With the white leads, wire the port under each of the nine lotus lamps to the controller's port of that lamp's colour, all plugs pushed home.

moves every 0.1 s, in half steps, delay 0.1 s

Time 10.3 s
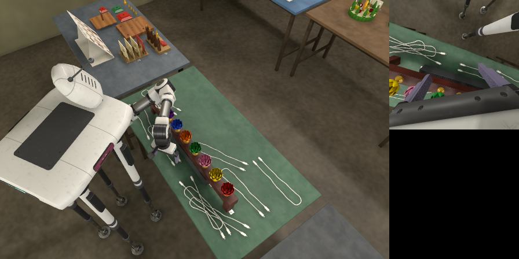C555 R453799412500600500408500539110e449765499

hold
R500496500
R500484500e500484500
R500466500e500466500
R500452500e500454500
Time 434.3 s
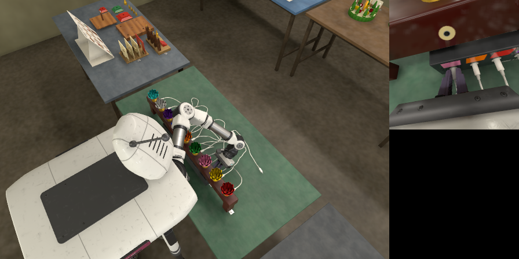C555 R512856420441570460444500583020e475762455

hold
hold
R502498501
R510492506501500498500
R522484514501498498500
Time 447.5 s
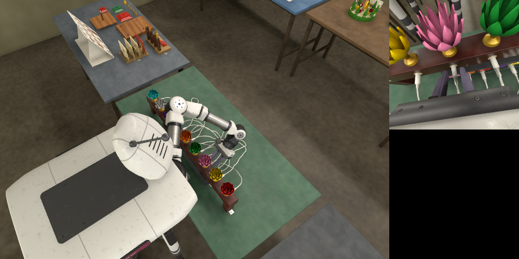C555 R512831422441571461444500583028e468747452

R550450533506502490500
R559440538512500484500
R563438540514500478500e499480493
R561442539514500478500e497488496
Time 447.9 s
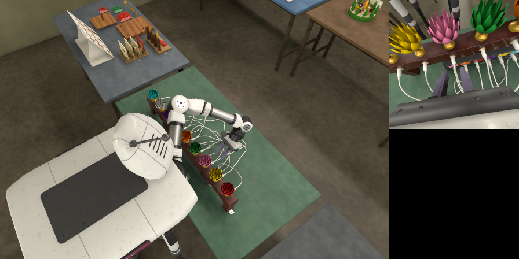C555 R522821429446576464445500583028e470743450

R551450536511500481500
R543456529508500486500
R534466521507500492500
R525476516
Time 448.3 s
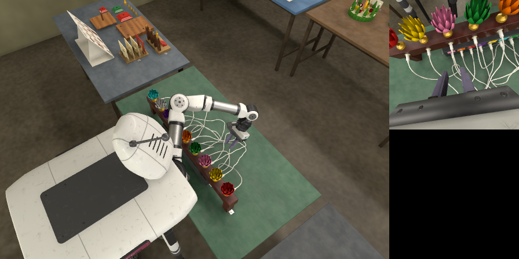C555 R533810437458586471445500583028e470740449

R517486510
R509492505
hold
hold
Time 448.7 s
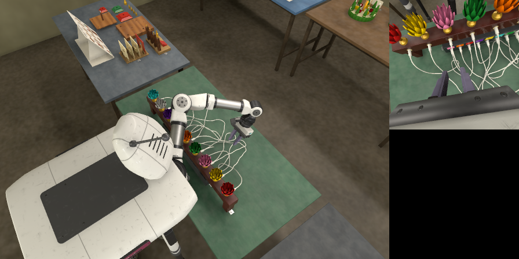C555 R537806439458587473445500583028e473739449

hold
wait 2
R502500501
hold
hold
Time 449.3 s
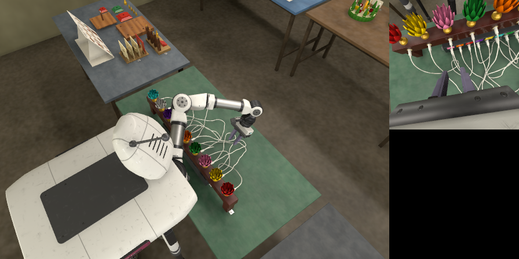C555 R537806439458587473445500583028e473739449

hold
hold
hold
hold
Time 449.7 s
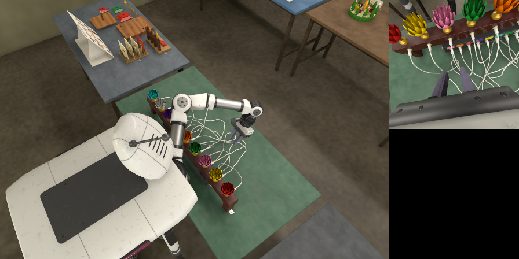C555 R537806439458587473445500583028e474739449

hold
hold
hold
